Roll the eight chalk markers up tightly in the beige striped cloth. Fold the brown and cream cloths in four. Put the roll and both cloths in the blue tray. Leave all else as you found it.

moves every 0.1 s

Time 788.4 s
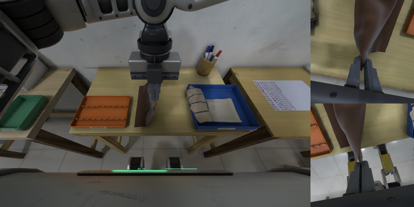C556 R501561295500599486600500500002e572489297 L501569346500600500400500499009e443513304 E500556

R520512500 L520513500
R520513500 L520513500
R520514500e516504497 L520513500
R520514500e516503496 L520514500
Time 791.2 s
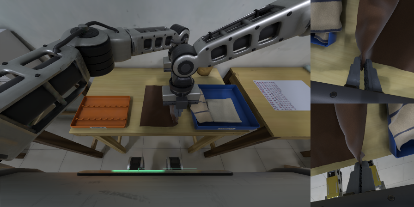C556 R523588294510598486599490500002e582500298 L526594347510599500401510499009e465528302 E500556

R485509499500500495500 L493505500500500494500
R482507499500500494500 L489504501500500494500
R480506500501500494500 L486503501500500494500
R480506500500500494500 L485503500499500494500
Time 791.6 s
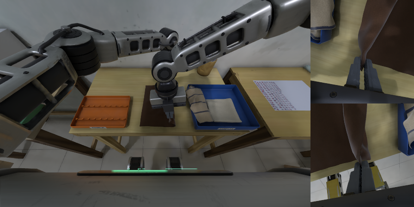C556 R515591294519597486598481500002e570502302 L521595347519598501402519499009e455529304 E500556

R480506499500500494500 L485503500499500494500
R480506499500500495500 L485504501500500494500
R481507499500500495500 L485504501500500495500
R482507500500500494500 L486504500500500495500
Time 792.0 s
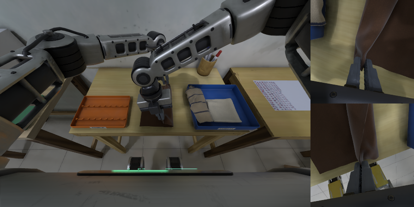C556 R507594294527595486596473500002e557505304 L514597348527596500404527499009e444531304 E500556

R482507500500500494500e469507500 L486504500500500494500
R482507500500500494500e469505498 L486504501500500494500
R482507500501500494500e470507497 L486504501500500494500
R483507500501500494500 L486505500500500494500
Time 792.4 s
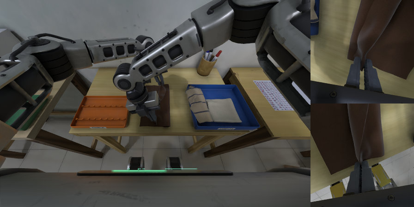C556 R499597293535593486593464500002e543509303 L508599348536593501407536499009e435534303 E500556

R485507500500500495500 L487505500500500494500
R487507500500500495500e482519498 L489504500500500494500e485503497
R489506500500500496500e487521499 L491504500500500495500
R491506500e491516499 L491504501
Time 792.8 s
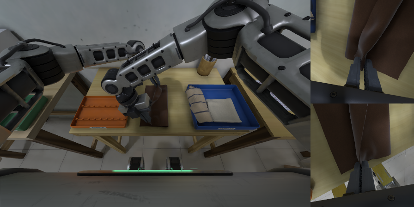C556 R493600293541590486591458500002e535516302 L504601348543590501410543499009e428536301 E500556

R492505500500500499500e493514499 L492504500
R493504500e495512499 L494502500
R494505500e495510499 L495503500
R495504500e496506499 L495503501
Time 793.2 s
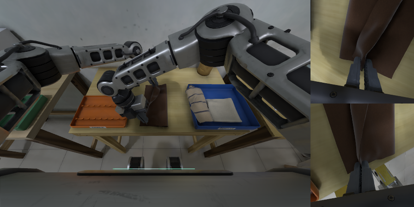C556 R489604298542590486591458499002e531524306 L500605352543590500410543500009e424540305 E500556

R497503499e498505500 L496502501
R499502500e500503500
hold
hold
hold
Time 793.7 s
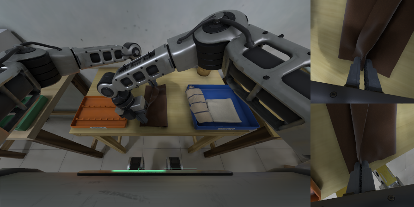C556 R490602293542590486591458500002e532522302 L500603348543590501410543499009e425537300 E500556

R498501500 L501500500
R496501500
R495501499 L501501500
R496501500e498504499
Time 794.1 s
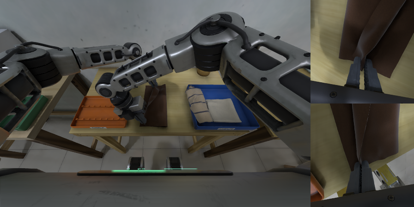C556 R489603293542590486591458500002e531523301 L501603348543590501410543499009e425537300 E500556

R497501500e498504500
R499500500e500503500 Le499503499
hold
hold
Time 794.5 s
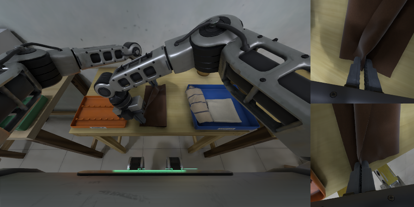C556 R488603293542590486591458500002e531524301 L501602348543590501410543499009e425538300 E500556

L500502499
hold
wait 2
R500500500500500500536 L500500500499500500529
hold
